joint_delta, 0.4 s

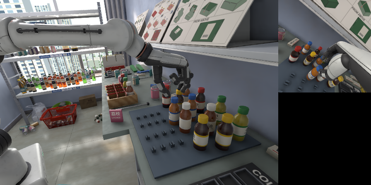R joints 33 16 79 1 41 -26, 702 -355 1007, 22 -10 -97, 89 -39 24, 40, tips 21 35 176, 33 97 177, 9 98 178, -14 57 94, -30 55 84. Torso joints 305. Base. Camera 291 -667 1219, 55 74 -39, 78 -63 -8

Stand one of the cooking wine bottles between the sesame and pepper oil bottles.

R502504554542433490486t500508500i500492501m500491500r500500499l501500499 B500500500
